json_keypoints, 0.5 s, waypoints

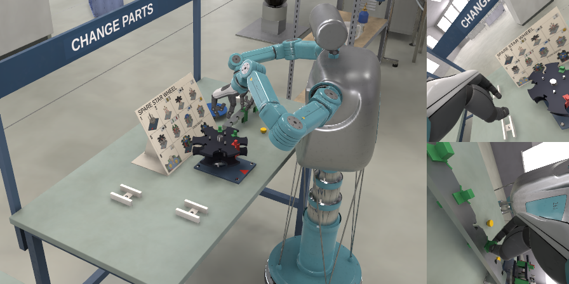R 426 -221 93, 13 48 -87, -96 27 0, 0, tips 15 37 124, 17 55 126, 6 43 68. L 400 301 346, 0 0 -100, -100 0 0, 14, tips 15 -27 124, 15 -67 125, 7 -44 74. Base. Camera -26 2002 1348, 22 -81 -54, -96 -27 1
{"right": {"points": [409.6, -278.5, 196.5, 435.2, -223.4, 92.5, 415.9, -218.0, 92.6], "thumb": [15.1, 36.8, 123.8], "index": [16.5, 55.1, 126.2], "middle": [6.3, 43.3, 68.3]}, "left": {"points": [400.0, 300.9, 466.0, 383.7, 300.7, 346.0, 417.3, 300.7, 346.1], "thumb": [14.9, -26.6, 124.3], "index": [15.2, -66.8, 125.4], "middle": [6.7, -43.5, 73.7]}, "base": [0.0, 0.0, 0.000]}

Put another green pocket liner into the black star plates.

{"right": {"points": [409.5, -278.3, 231.8, 435.2, -223.2, 127.9, 415.9, -217.9, 127.9], "thumb": [19.1, 63.7, 111.8], "index": [21.9, 25.1, 110.4], "middle": [6.3, 43.3, 64.4]}, "left": {"points": [400.0, 300.5, 465.9, 383.7, 300.3, 345.8, 417.3, 300.3, 346.0], "thumb": [14.9, -26.3, 124.7], "index": [14.9, -67.0, 125.7], "middle": [6.6, -43.6, 73.9]}, "base": [0.0, 0.2, 0.000]}
